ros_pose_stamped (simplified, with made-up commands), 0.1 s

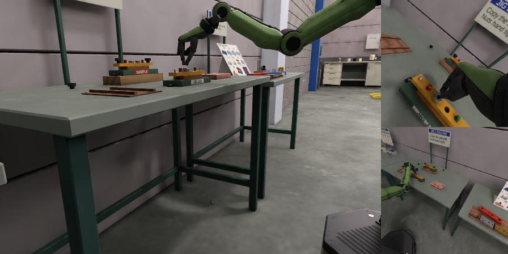R 726 -378 947, 15 -8 -99, 88 -45 17, 0, tips 11 42 124, 18 51 125, 6 44 72, -10 40 64. Base. Camera 968 636 944, -24 -94 -24, -97 25 -2
pose: {position: {x: 0.7256, y: -0.3780, z: 0.9472}, orientation: {x: 0.849, y: 0.521, z: 0.046, w: 0.074}}
gripper: {position: 0.0000}
thumb: {thumb_x: 0.0114, thumb_y: 0.0417, thumb_z: 0.1243}
index: {index_x: 0.0181, index_y: 0.0505, index_z: 0.1254}
middle: {middle_x: 0.0062, middle_y: 0.0435, middle_z: 0.0719}
ring: {ring_x: -0.0099, ring_y: 0.0402, ring_z: 0.0644}
base: {forward: 0.0000, left: 0.0000, turn_left: 0.000}

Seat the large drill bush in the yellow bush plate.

pose: {position: {x: 0.7310, y: -0.3786, z: 0.9470}, orientation: {x: 0.847, y: 0.525, z: 0.046, w: 0.073}}
thumb: {thumb_x: 0.0149, thumb_y: 0.0466, thumb_z: 0.1232}
index: {index_x: 0.0184, index_y: 0.0470, index_z: 0.1242}
middle: {middle_x: 0.0062, middle_y: 0.0435, middle_z: 0.0689}
ring: {ring_x: -0.0099, ring_y: 0.0402, ring_z: 0.0615}
